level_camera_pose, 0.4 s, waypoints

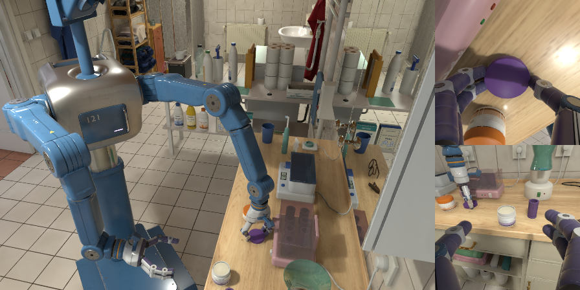R -150 817 639, 98 21 -1, -1 0 -100, 102, tips 0 -60 145, 12 59 146, -12 59 146. L 140 917 814, 0 100 0, -89 0 -45, 54, tips 0 37 145, 12 -35 146, -12 -34 146. Camera 1733, 0 54 84, 100 1 0
R462704410598521499499500400102t500500500i500500500m500500500 L535729454500600500411500455054t500500500i500500500m500500500

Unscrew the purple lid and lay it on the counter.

R463704410t500499500i500499500m500501501 L535729454500600500411500455059t500504500i500497500m500497500
